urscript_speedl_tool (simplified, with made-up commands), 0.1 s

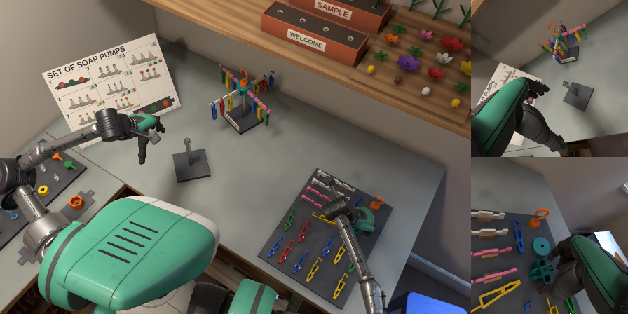R 367 1133 532, 0 100 1, 98 0 20, 29, tips 15 16 125, 15 78 125, 6 44 74, -10 40 66, -21 39 59. L -241 878 668, 0 100 0, -35 0 -94, 96, tips 15 12 123, 21 -106 124, 4 -106 125, -13 -107 122, -28 -104 102. Base. Camera 1181, 0 82 58, 100 0 0

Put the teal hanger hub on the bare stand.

right: speedl(in_tool([0.000, 0.001, 0.026, 0.00, 0.00, 0.00]), a=5)
right: rq_move(177)
right: set_thumb([0.000, 0.000, 0.000])
right: set_index([0.000, 0.000, 0.000])
right: set_middle([0.000, 0.000, 0.000])
right: set_ring([0.000, 0.000, 0.000])
right: set_little([0.000, 0.000, 0.000])
left: speedl(in_tool([0.000, 0.000, 0.000, 0.00, 0.00, 0.00]), a=5)
left: rq_move(0)
left: set_thumb([0.000, 0.000, 0.000])
left: set_index([0.000, 0.000, 0.000])
left: set_middle([0.000, 0.000, 0.000])
left: set_ring([0.000, 0.000, 0.000])
left: set_little([0.000, 0.000, 0.000])
set_base([0.000, 0.000, 0.00])
